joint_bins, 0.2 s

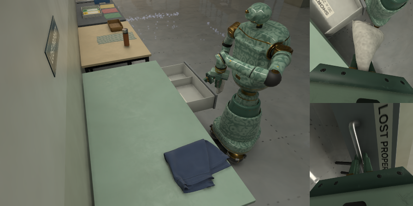R joints -23 45 -39 108 -67 -54 41, 310 -280 706, 93 0 -37, 37 0 93, 12. L joints 97 43 -82 107 135 -116 -32, 463 177 1000, -7 -7 -99, -72 69 0, 13. Torso joints 300. Base. Camera 1194 1153 1791, -22 -75 -63, -95 31 -3

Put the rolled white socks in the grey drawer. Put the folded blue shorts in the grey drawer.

125 128 128 129 126 126 130 0 128 128 128 128 128 128 128 21 128 128 128 128
